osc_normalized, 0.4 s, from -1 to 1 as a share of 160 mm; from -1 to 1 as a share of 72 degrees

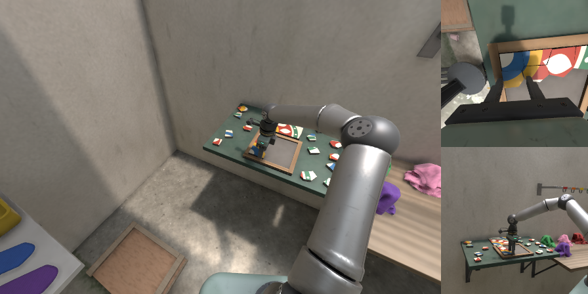R 632 -17 40, 1 0 -100, 90 -44 1, 50. Camera 14 154 665, 72 4 -70, 5 -100 0

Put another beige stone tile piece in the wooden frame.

[0.035, 0.008, 0.072, 0.000, -0.014, -0.048, -0.21]
